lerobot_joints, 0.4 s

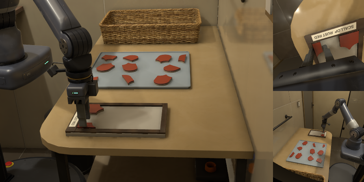R joints 30 54 76 0 50 137, 506 -262 839, 0 0 -100, -22 98 0, 33. Torso joints 510. Base. Camera 971 -1103 1355, -31 85 -42, 95 32 -5
{"j1.pos": 30.4, "j2.pos": 54.3, "j3.pos": 75.6, "j4.pos": -0.3, "j5.pos": 50.0, "j6.pos": 137.3, "grip.pos": 30, "t1.pos": 509.8, "forward.pos": 0.0, "left.pos": 0.0, "turn_left.pos": 0.0}

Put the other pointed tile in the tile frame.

{"j1.pos": 24.0, "j2.pos": 44.2, "j3.pos": 87.0, "j4.pos": -0.3, "j5.pos": 48.7, "j6.pos": 134.2, "grip.pos": 47, "t1.pos": 509.8, "forward.pos": 0.0, "left.pos": 0.0, "turn_left.pos": 0.0}
